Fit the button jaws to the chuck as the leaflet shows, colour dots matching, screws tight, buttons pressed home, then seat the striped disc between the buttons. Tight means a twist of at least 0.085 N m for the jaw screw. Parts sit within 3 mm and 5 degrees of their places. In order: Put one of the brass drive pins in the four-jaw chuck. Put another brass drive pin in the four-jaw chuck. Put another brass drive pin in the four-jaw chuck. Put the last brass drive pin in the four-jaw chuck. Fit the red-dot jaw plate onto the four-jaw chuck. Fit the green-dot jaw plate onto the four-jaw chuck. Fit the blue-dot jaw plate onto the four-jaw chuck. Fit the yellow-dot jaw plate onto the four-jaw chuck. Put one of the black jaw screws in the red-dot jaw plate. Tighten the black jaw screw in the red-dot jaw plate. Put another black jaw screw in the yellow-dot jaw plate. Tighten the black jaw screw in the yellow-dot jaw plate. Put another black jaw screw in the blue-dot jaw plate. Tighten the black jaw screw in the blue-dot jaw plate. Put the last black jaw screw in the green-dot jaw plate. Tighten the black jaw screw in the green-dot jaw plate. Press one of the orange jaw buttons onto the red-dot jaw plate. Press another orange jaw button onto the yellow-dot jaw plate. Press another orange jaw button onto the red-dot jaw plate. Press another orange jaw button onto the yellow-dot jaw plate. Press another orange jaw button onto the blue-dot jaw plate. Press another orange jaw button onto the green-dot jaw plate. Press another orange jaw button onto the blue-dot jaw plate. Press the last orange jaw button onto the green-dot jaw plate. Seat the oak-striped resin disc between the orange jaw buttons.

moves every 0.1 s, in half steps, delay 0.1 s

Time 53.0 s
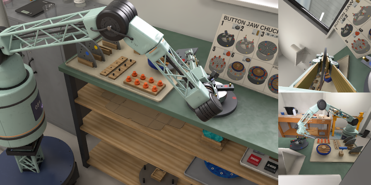C538 R553710581493492599549587510009e476638532

R595506427502534531500
R595508425503534533500
R597508424503534533500
R596508422504534530500
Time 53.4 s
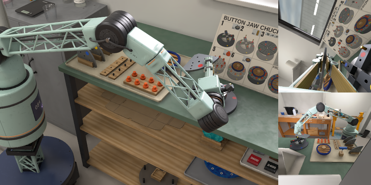C538 R573711567513493599530595503009e475646523

R597508424502534531500
R593514428502532531500
R588526430503532528500
R571548442503528522500
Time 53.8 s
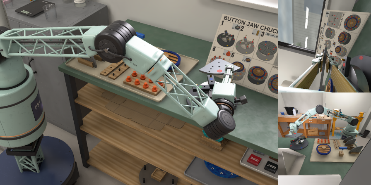C538 R592713552531498595509600499009e475653518

R548564462503522514500
R527566480501514508500
R512552492
R503532497
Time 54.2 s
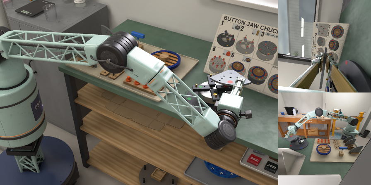C538 R601725545542500591501600500009e476662515

R500516500501502502500
hold
R500500500
hold
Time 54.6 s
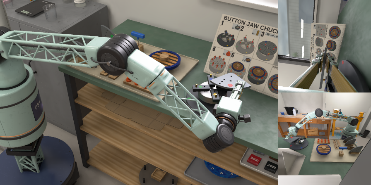C538 R601728545543500590500600500009e476664514

hold
hold
R500504500
R500508500
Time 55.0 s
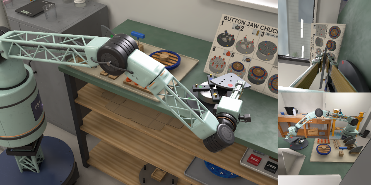C538 R601728545543500590500600500009e476664514

R500512500
R500512500
R499512498
R499510498
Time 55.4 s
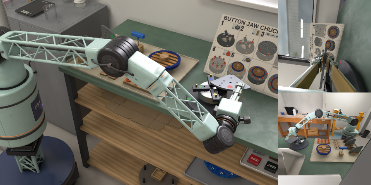C538 R601730545543500590500600500009e476666514

R500510500
R501512502
R500510500
hold
